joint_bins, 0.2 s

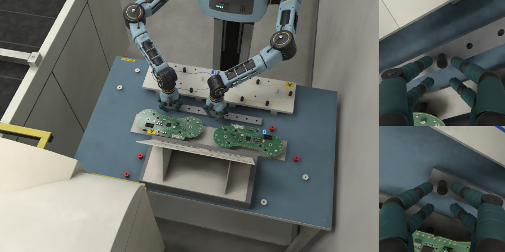R joints 82 39 -100 85 85 -74 -68, 519 -192 31, 0 0 -100, -43 90 0, 24, tips 19 -20 131, 19 20 131, -19 20 131, -19 -20 131. L joints 88 8 -111 68 97 -69 -56, 517 18 31, -1 0 -100, 42 91 0, 25, tips 18 20 131, 19 -21 132, -19 -20 131, -19 20 131. Torso joints 738. Base. Camera 1445 155 1526, -49 -14 -86, -23 97 -3

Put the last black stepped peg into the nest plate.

129 128 126 128 129 130 128 56 128 128 128 128 128 128 128 128 128 128 128 128 128 128 126 128 129 129 128 56 128 128 128 128 128 128 128 128 128 128 128 128 129 128 128 128
